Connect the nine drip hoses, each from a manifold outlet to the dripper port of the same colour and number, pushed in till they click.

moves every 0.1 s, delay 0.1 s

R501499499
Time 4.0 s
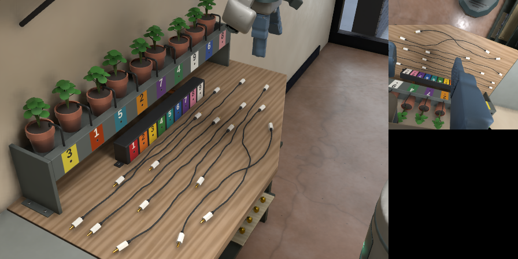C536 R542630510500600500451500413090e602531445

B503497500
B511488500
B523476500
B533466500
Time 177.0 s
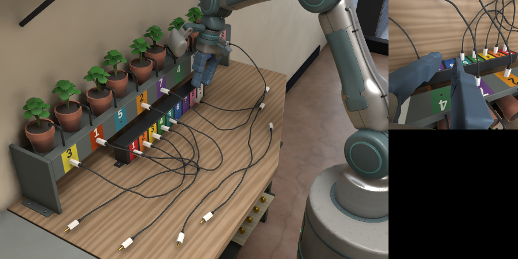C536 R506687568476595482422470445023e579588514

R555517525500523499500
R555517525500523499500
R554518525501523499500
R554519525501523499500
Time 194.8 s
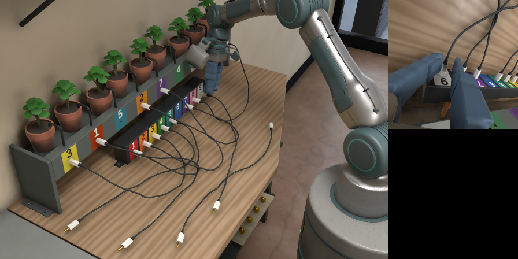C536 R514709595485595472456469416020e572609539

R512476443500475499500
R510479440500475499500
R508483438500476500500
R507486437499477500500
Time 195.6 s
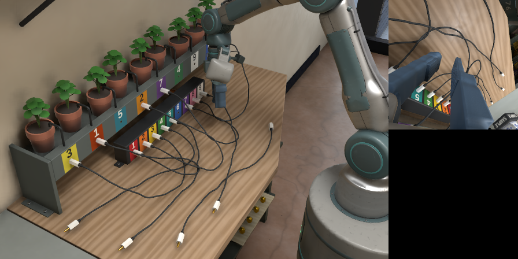C536 R522695548506596471517470406024e578587510

R500498436499477500500
R499501437499477500500
R498504437500477500500
R497506437499476500500
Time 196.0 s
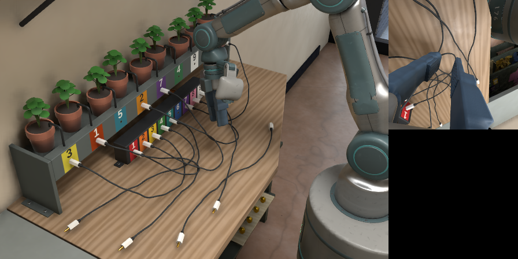C536 R522695523515596474546471416024e579582497

R495509438499476500500
R494512439499475500500
R494516440499475500500
R494519442499474501500
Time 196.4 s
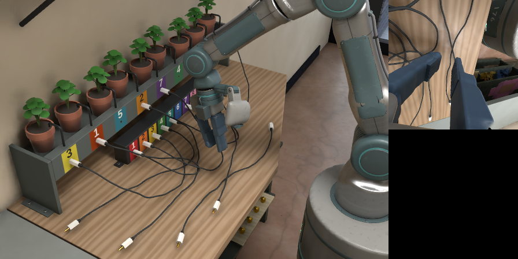C536 R520698499523596481571471436024e578581486

R494522449499474501500
R494523457499475501500
R497522470499481500500
R499518482499487500500
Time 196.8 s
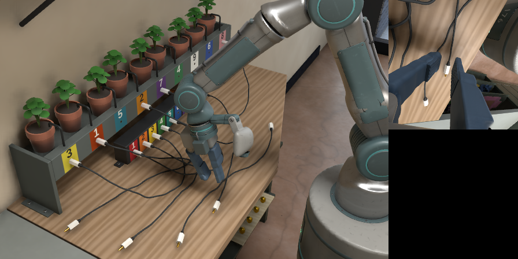C536 R517707478528596491589471465024e571583478

R501510493
R501503498499498501500
hold
hold
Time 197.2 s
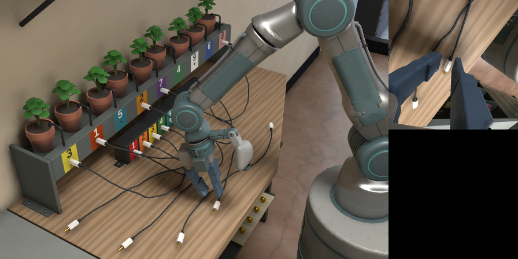C536 R517712473529596493593470476024e567585475

hold
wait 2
R501499502
hold
hold
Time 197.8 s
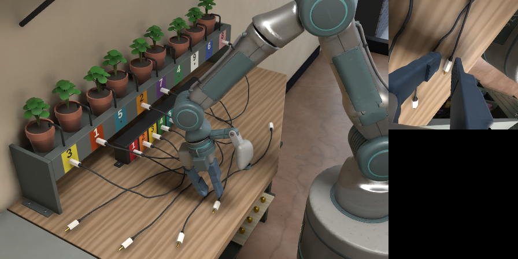C536 R517712473528596493593471476024e567585475

hold
R504506495500506500494
R507514490500511500500
R507517491500509500500
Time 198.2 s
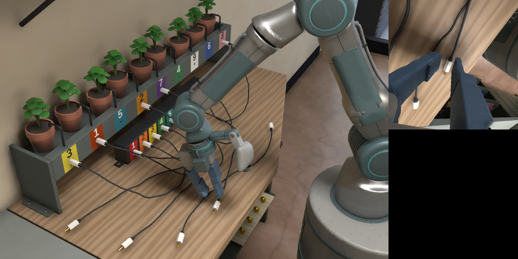C536 R518714472528596492591471472024e567585475

R506513496
R505509499
R504507500
R503505500
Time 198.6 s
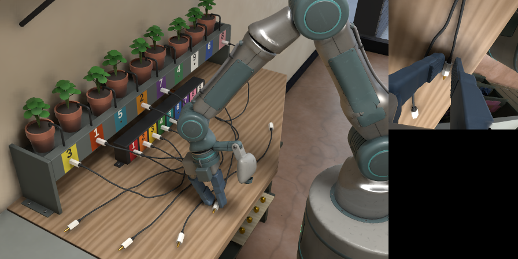C536 R519719470528596490590471467018e564586475

R502504500
hold
hold
R502501499500500499483
